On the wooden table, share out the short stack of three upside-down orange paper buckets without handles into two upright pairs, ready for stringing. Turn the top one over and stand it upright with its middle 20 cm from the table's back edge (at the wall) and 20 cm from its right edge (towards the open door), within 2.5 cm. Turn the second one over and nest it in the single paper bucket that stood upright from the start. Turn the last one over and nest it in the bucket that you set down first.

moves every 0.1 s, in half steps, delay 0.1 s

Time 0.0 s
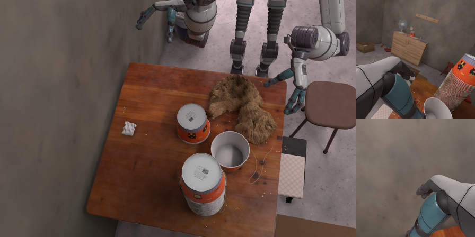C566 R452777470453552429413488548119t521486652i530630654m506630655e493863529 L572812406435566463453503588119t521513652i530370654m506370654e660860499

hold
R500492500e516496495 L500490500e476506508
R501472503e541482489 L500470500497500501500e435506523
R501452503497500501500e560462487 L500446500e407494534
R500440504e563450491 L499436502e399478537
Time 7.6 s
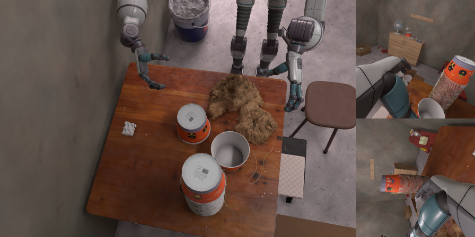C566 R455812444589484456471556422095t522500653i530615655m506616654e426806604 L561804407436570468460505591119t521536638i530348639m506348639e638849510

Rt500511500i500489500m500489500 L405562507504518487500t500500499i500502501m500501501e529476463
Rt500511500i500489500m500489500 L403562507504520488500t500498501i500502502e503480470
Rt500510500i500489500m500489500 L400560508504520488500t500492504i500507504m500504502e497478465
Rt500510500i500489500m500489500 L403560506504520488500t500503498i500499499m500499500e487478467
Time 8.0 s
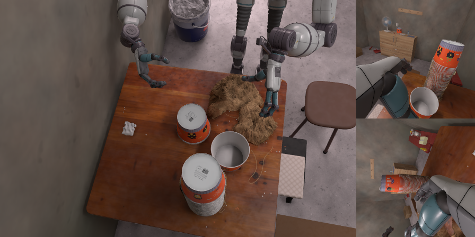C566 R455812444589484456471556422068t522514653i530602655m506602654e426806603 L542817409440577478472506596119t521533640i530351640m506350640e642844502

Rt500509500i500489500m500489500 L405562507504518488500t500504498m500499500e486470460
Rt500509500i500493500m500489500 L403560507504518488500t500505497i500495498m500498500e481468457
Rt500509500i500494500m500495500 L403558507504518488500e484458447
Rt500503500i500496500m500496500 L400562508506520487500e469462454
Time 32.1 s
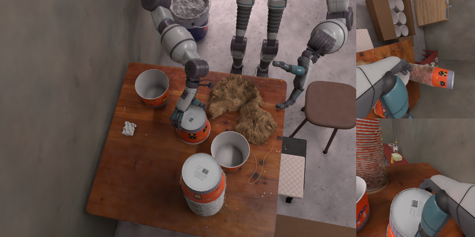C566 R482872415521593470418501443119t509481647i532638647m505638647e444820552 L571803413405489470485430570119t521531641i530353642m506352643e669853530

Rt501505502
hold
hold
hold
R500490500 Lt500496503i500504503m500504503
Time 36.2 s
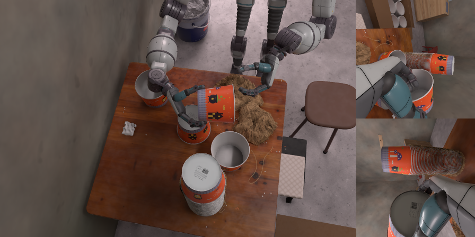C566 R495817404593467482501549413119t510484649i530631648m505632648e463837551 L539802419405489470485430570058t521492653i530414655m506413655e648856524

Lt500489500
Lt500488500
Lt500488500
Lt500489500
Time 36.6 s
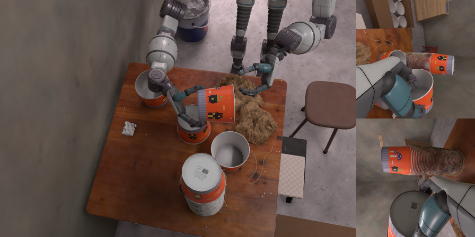C566 R495817404593467482500549413119t510484649i530631648m505632648e463837551 L539802419405489470485430570045t521479653i530414655m506413655e648856524

Lt500494500
L498500499t500499500
L495504497t500496499i500503499m500502499
L487508494501502498500t500498500i500501500m499500500
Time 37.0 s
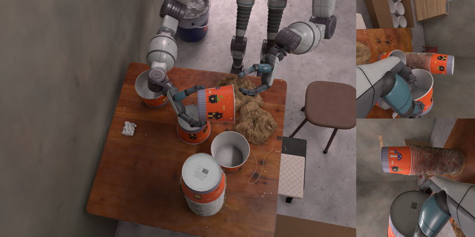C566 R495817404593467482500549413119t510484649i530631648m505632648e463837551 L539802419405489470485430570039t521473653i530414655m506413655e648856524

L475512492t500497500i500502500m500501500
Ri500497501m500498501 L463512493499502497500t500493499i500504500m500502500e495490478
Ri500496501m500497501 L453510495t500499500i500499500m500499500e504484469
L455506496t500501500m500499500e496486471
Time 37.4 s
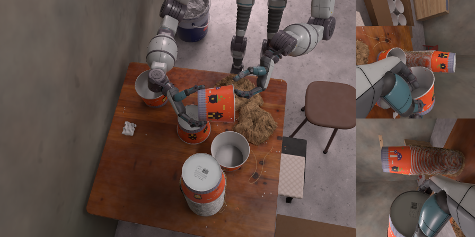C566 R495817404593467482500549413119t510484649i530630648m505631649e463837551 L532805417405490471485431571031t522467653i530417654m506415654e646854520

Ri499496501 L465504498
L477504502
Ri499496501 L488500501
hold
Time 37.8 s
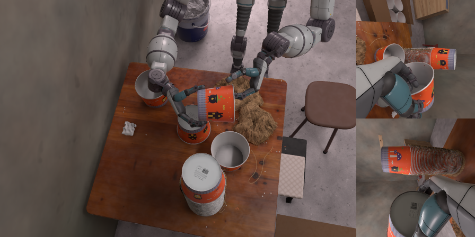C566 R495817404593467482500549413119t510484649i529629649m505630649e464837551 L526805417405490471485431570036t521470653i530414655m506414654e643854519

hold
hold
hold
Lt501494501i500504501m500504501
Lt500491499i501508498m500508497
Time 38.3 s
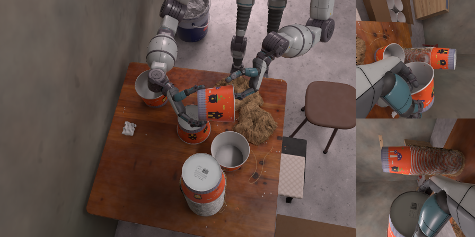C566 R495817404593467482500549413119t510484649i529629649m505630649e464837551 L526805417405491471485431570034t522469653i530415655m506414655e643854519

Lt501486497i502508498m500508497
Lt501486497i501508498m500508497
Lt502487497i500508498m500507497
Lt502489498i500508498m500507497
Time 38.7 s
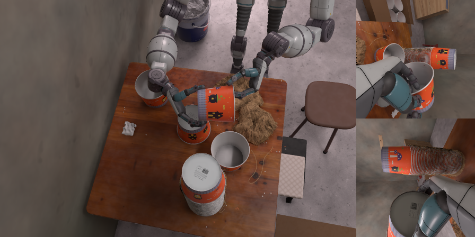C566 R495817404593467482500549413119t510484649i529629649m505630649e464837551 L526805417405491471485431570011t523455651i531424653m506424652e643854519

Lt502488496i500508497m500507496
Ri500496501 Lt501487495i499507497m500507496
Rm500498500 Lt501487494i499507497m501507496
Lt501488495m501507496
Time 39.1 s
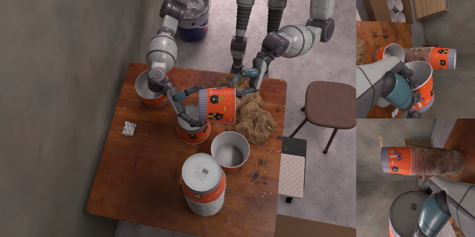C566 R495817404593467482500549413119t510484649i529629649m505630649e463837551 L526805417405491471485431570000t524447649i531431651m506430648e643854519

Ri499495501
R500498500498498499500 Lm500507496
Ri499495501
hold
hold
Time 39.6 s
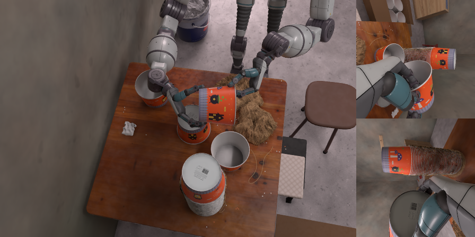C566 R495817404593467482500549413119t510483648i529631648m504632648e464837551 L526805417405490471485431571000t524447649i531431650m506432647e643854519

Rt500502501i500497501m500498501
R499500502t500501500i500499500m500499500
Rt500500499i500499500m500499500
Ri500499499m500499499
R496500500t500499499i500499499m500499499 L500500500501502498500
R488500501i500500499m500500499 L499502497499502497500
